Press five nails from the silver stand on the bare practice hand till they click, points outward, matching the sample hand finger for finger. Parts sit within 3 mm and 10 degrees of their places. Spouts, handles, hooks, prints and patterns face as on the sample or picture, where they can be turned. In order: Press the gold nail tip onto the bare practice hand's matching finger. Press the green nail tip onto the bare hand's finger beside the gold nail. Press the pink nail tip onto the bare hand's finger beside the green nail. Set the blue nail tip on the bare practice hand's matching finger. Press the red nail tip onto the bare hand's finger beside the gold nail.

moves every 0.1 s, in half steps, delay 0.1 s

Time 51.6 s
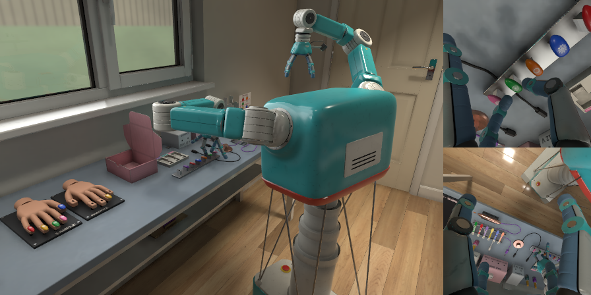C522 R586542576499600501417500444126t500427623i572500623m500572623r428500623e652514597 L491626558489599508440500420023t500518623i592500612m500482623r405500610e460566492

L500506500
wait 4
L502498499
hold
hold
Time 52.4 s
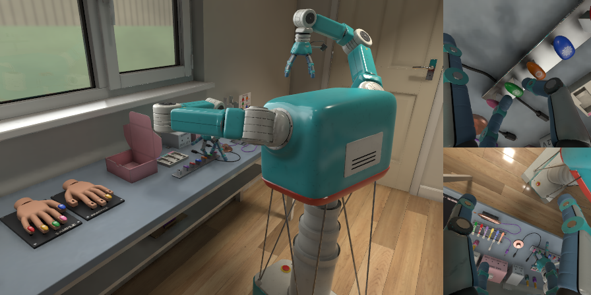C522 R586542576499600501417500444126t500427623i572500623m500572623r428500623e652514597 L492627558489599508440500420023t500518623i592500612m500482623r405500610e460567492

hold
Lt500495500m500505500
hold
Lt500495500m500505500
Lt500495500m500505500
Lt500495500m500505500
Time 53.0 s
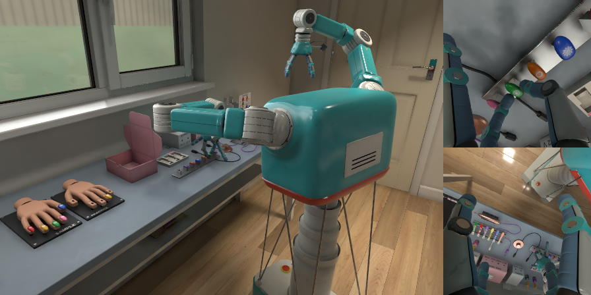C522 R586542576499600501417500444126t500427623i572500623m500572623r428500623e652514597 L492627558489599508440500420014t500513623i592500612m500486623r405500610e460567492

Lt500499500m500502500
Lt500497498i503500497m500506497r500500499
Lt500495496i501500499m500508495r502500502
Lt500493497i499500501m500509496r503500503
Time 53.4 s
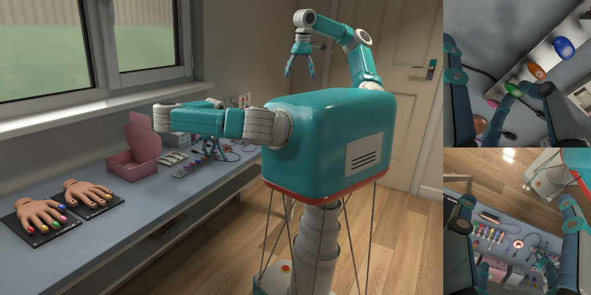C522 R586542576499600501417500444126t500427623i572500623m500572623r428500623e652514597 L492627558489599508440500420011t500512624i592500612m500488624r406500611e460567492

Li499500501r503500502
Lt500494498i499500501r503500502
Lr503500502
Li499500501r505500503
L500496498
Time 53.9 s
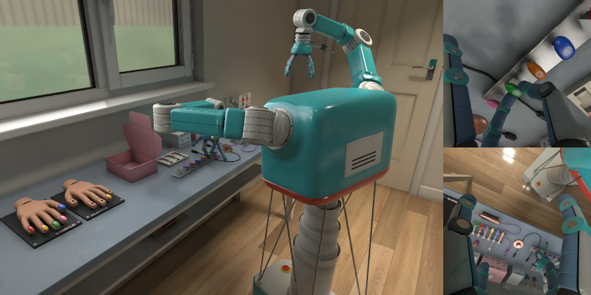C522 R586542576499600501417500444126t500427623i572500623m500572623r428500623e652514597 L492627558489599508440500420010t500511624i590500614m500488624r411500614e460567492

L500492498m500508496r505500503e500492500
L500492500e501492502
L500494500e501496502
hold
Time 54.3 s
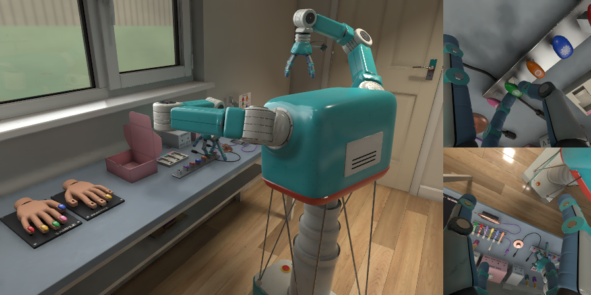C522 R586542576499600501417500444126t500427623i572500623m500572623r428500623e652514597 L492627558489599508440500420010t500511624i589500614m500488624r416500617e460566492

hold
L500494498
L500490498
L500486498
L502484500
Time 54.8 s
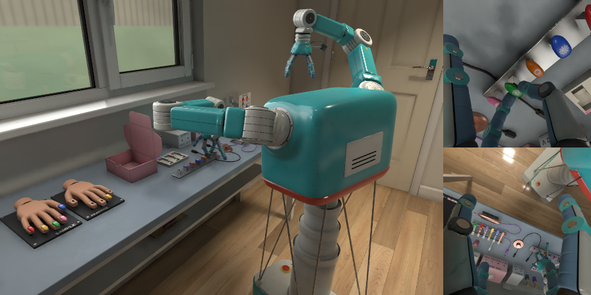C522 R586542576499600500417500444126t500427623i572500623m500572623r428500623e652514597 L491626558489599508440500420010t500511624i589500614m500488624r416500618e460565492

L500476498
L499466494
L496456485
L490450475
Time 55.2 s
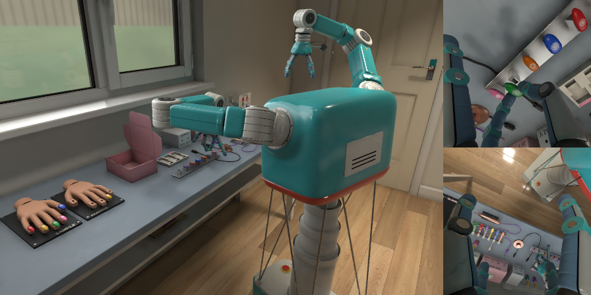C522 R586542576499600500417500444126t500427623i572500623m500572623r428500623e652514597 L491620557489599508440500420010t500511624i589500614m500488624r416500618e459563491

L482444456
L474442438
L467442424
L463444415
